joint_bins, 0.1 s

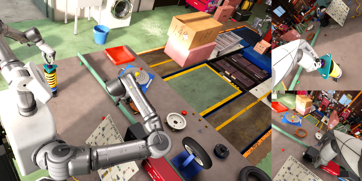R joints 87 44 -54 114 -115 96 -98, 537 -10 1276, 0 9 -100, 100 3 0, 30, tips 14 19 122, 16 82 123, 7 47 80, -11 43 71. L joints 67 117 -118 86 -9 53 67, 362 669 1113, 0 0 -100, -70 71 0, 5, tips 16 -36 134, 17 -66 135, 7 -48 67, -11 -46 60. Torso joints 873. Base. Camera -42 -613 2171, 54 49 -68, 79 -58 21

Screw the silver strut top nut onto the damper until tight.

128 128 128 128 128 128 128 75 128 128 128 128 128 128 128 128 128 128 128 128 127 117 133 111 115 157 103 0 128 130 128 128 127 128 128 128 128 128 128 128 128 128 128 128
